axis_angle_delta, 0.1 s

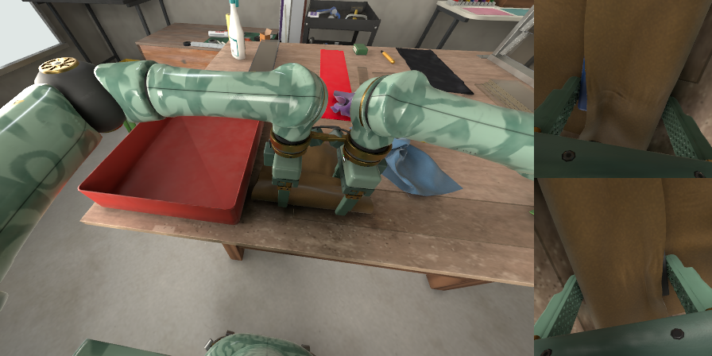R 496 -119 22, -1 0 -100, 100 0 -1, 81. L 499 4 23, 1 -1 -100, -100 1 -1, 81. Base. Head 8 52. Camera 249 10 365, 61 9 -79, 14 -99 0

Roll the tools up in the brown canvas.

right position: -0.4 0.0 0.0; rotation: -1.00 -0.05 -0.06 0.5; gripper: 7.7
left position: -0.3 0.0 0.0; rotation: -0.12 0.70 0.71 0.1; gripper: 7.9
base: 0.0 0.0 0.0
